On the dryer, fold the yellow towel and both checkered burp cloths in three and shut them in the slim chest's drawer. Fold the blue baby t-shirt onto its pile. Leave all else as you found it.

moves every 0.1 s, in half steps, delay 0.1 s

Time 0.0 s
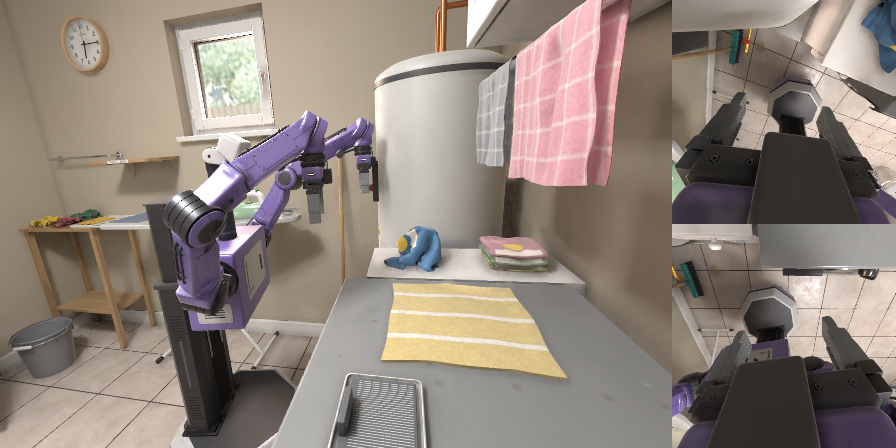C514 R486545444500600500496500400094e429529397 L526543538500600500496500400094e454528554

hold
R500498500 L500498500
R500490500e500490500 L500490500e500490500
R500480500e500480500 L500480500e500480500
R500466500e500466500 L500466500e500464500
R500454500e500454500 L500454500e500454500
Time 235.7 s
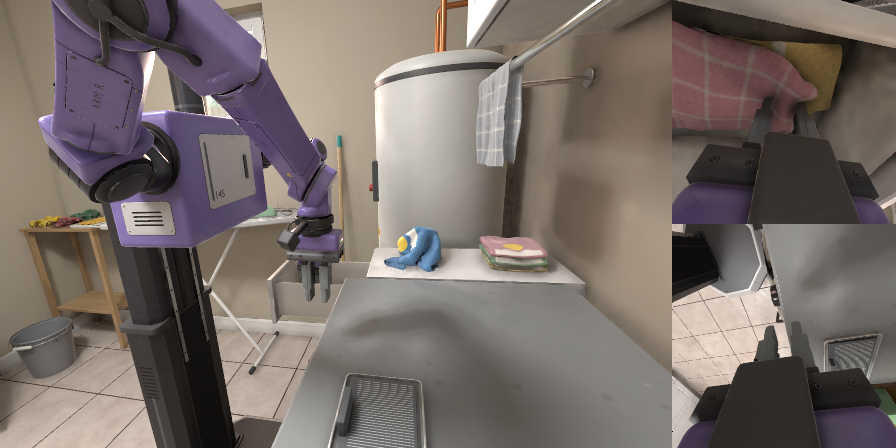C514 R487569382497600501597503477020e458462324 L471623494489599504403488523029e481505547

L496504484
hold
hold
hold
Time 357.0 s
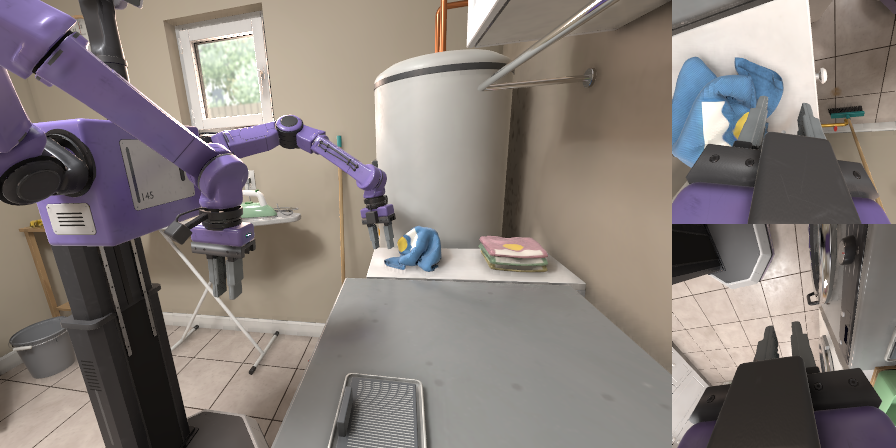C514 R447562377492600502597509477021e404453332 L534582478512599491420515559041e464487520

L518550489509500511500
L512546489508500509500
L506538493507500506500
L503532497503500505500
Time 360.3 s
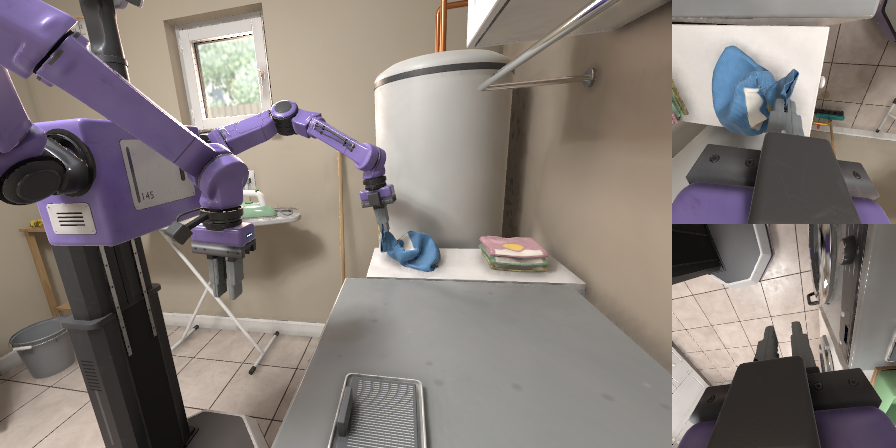C514 R447562377491600502597509477021e404453332 L533560471519598495408520534002e460471517

L479398479487464486500
L479406479485460487500
L479410479482458489500
L479414479480456490500
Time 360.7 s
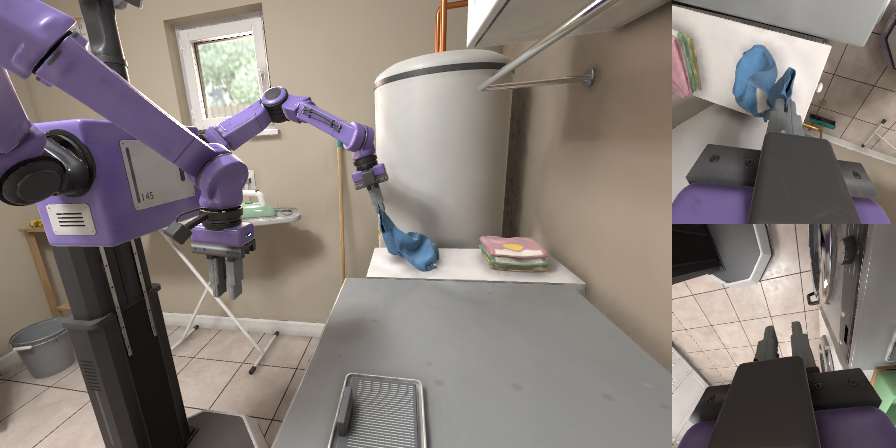C514 R447562377491600502597509477021e403454332 L530544468528596492405529511002e453461520

L479416479480454490500
L479420479478454489500
L479422479478452489500e454448501
L477426479478454489500
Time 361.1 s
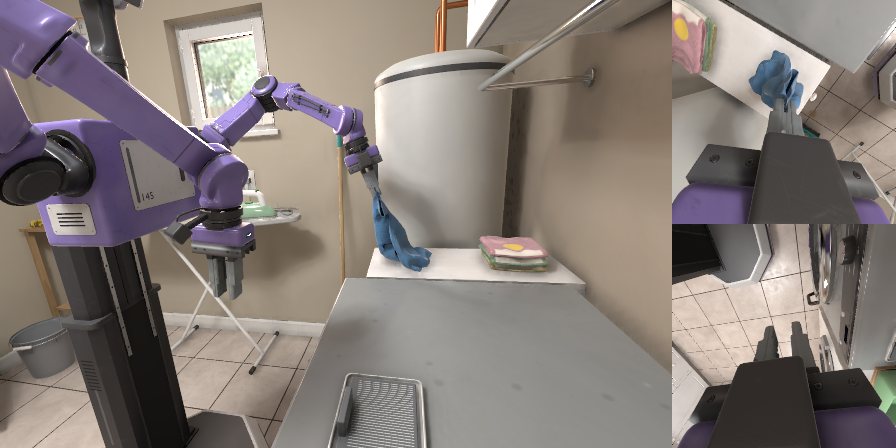C514 R447562377492600502597509477021e403454332 L527532464536593489407534485002e447453520

L476428481478454489500
L478434481478454489500
L478438481478454489500
L479442479477454493500
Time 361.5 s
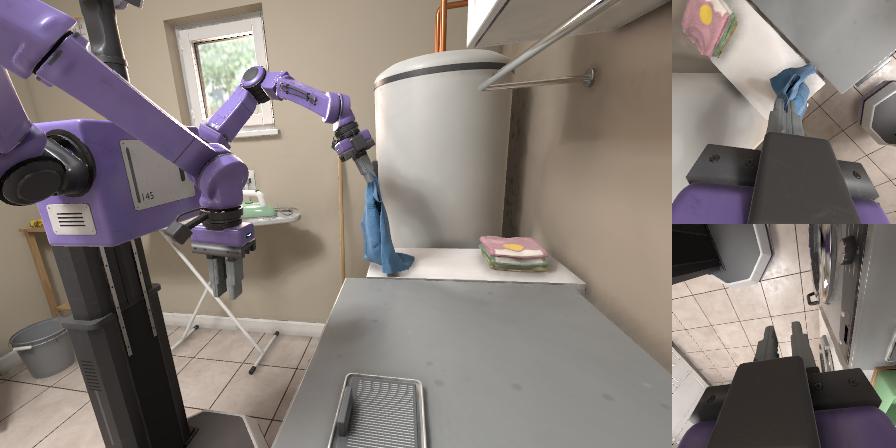C514 R447562377492600502597509477021e404454332 L524523462543590489415536462003e439445519

L479446479474456495500
L481448480472456496500
L481450480472458496500
L480452482470458497500e460472488
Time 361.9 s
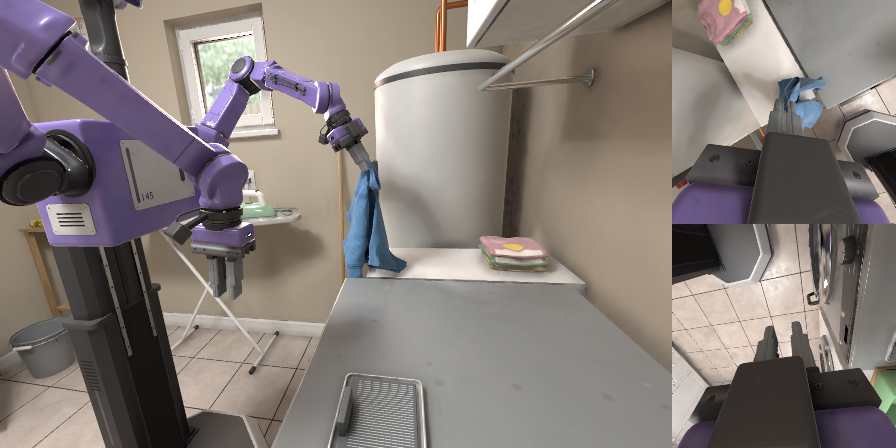C514 R447562377492600502597509477021e404454332 L521515459548587487427532439003e433440516

L480454482470458497500e460472488
L480456482470458497500e458474486
L481456480470458497500e456472481
L481458480470458497500e455474475
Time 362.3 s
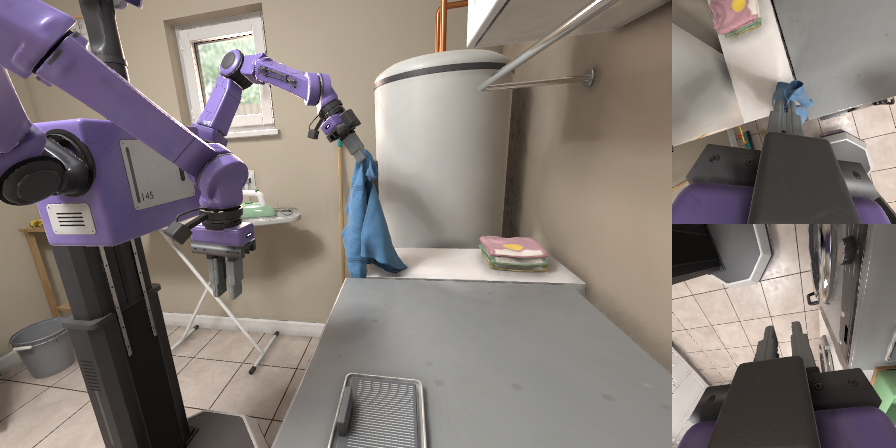C514 R447562377492600502597509477021e404453332 L518508456553584485443522421003e427435513

L481460480470458497500e454474472
L480464482470458497500e454476472
L480466482470458495500e465484486
L480468482470456497500e478494504
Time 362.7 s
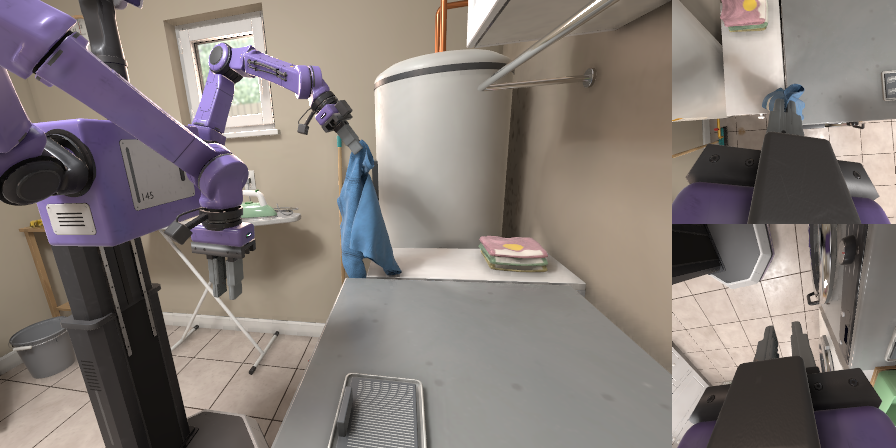C514 R447562377492600502597509477021e404453332 L515502453558580484465507407003e420432510

L482470482470458497500e492502521
L482472482468458497500e500506529
L485474481467460499500e504508530
L483476480465462498500e504508530
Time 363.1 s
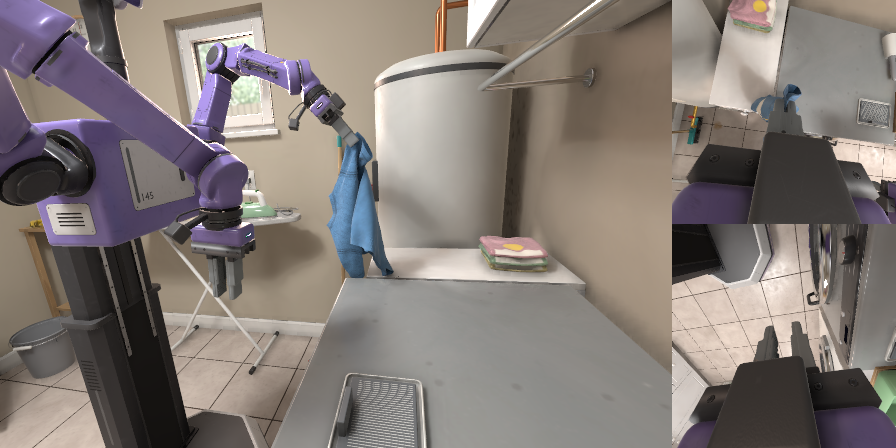C514 R447562377492600502597509477021e404453332 L512498450562576484485492401003e419432513

L483476480463462500500e504508528
L481478480463462500500e503508526
L481480480463464500500e502508521
L483480480463464500500e501506517
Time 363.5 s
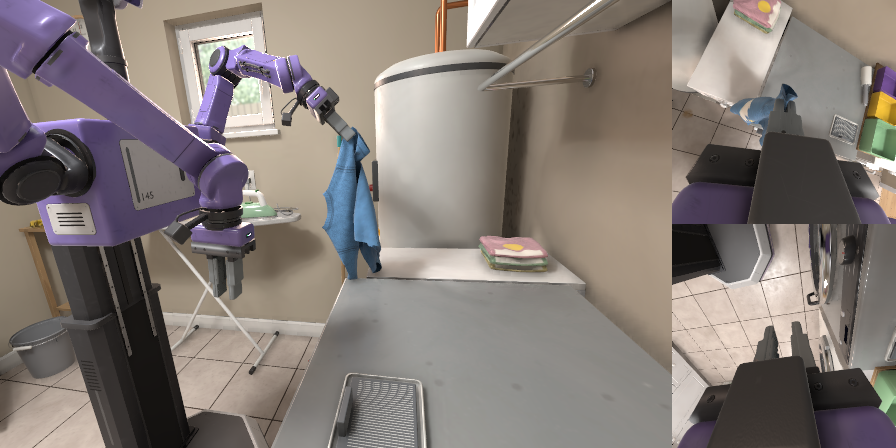C514 R447562377492600502597509477021e404453332 L510495447566573483504473404003e419433517

L483480479462464501500e502504515
L483482480462464501500e501504511
L483484480462464501500e500502508
L483484480463464500500e498502506
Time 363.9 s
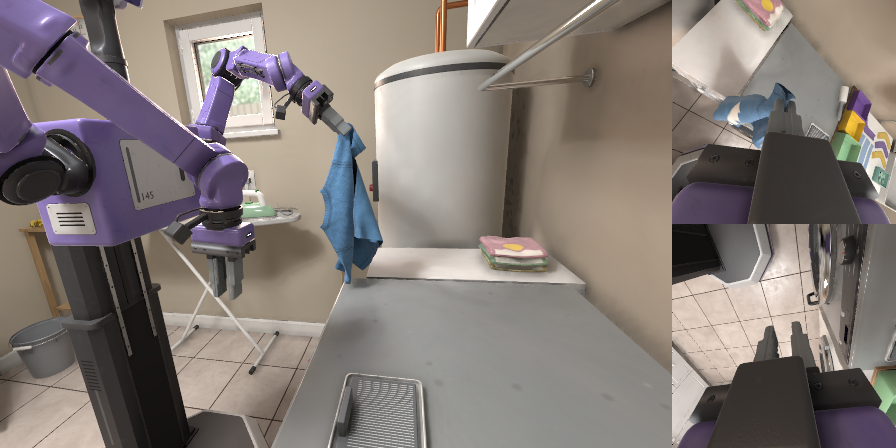C514 R447562377492600502597509477021e404453332 L507492444569570481519458412003e419434519

L483484480463464500500e499500502
L483486480463462500500e499500498
L485488481463464500500e499498496
L486492483466468501500e498498493
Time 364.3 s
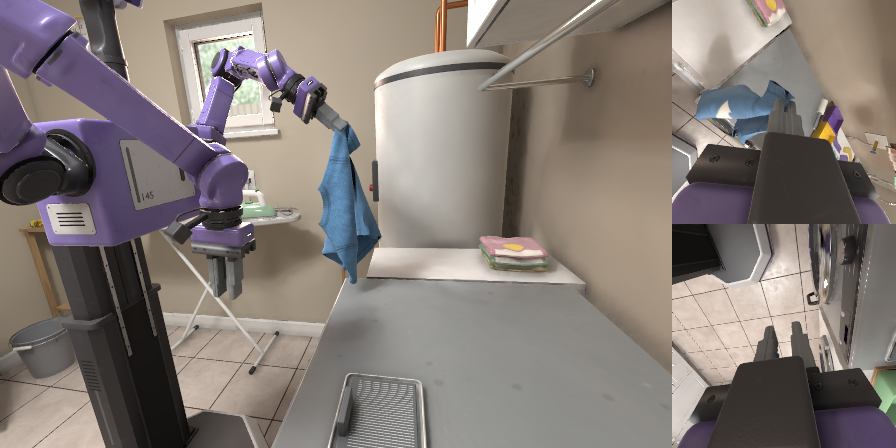C514 R447562377492600502597509477021e404454332 L505490441573566482536440429003e419434519

L489494486473476500500e498498493
L492498491481484501500e499498496
Le499498498
hold
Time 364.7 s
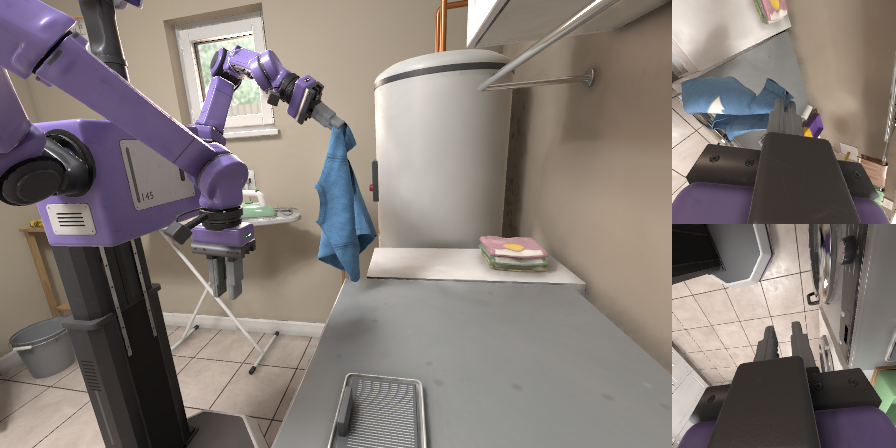C514 R447562377492600502597509477021e404453332 L504489440574564482542434438003e419433518

hold
hold
hold
L500498500
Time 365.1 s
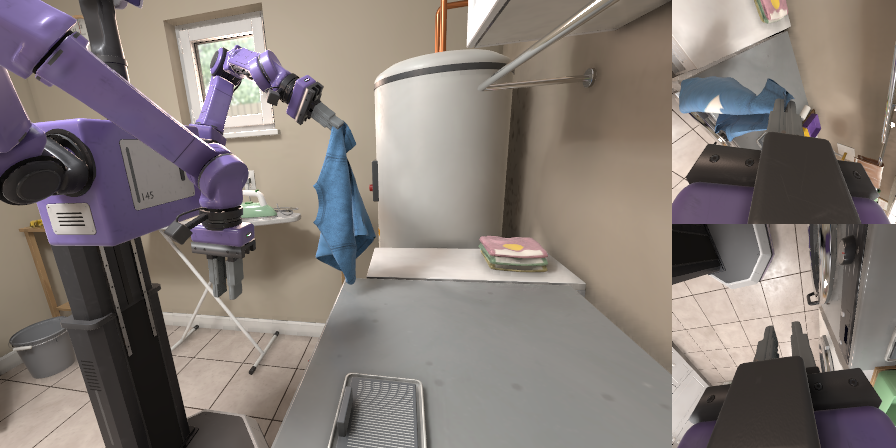C514 R447562377492600502597509477021e404453332 L504490439574564482542433439003e419433518

hold
hold
hold
L500500500
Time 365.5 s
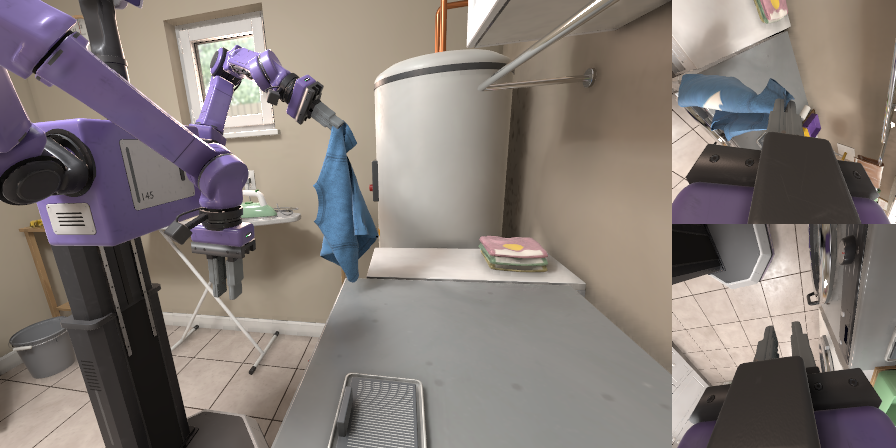C514 R447562377492600502597509477021e404453332 L504489440574564482542433439003e419433518

hold
hold
hold
hold
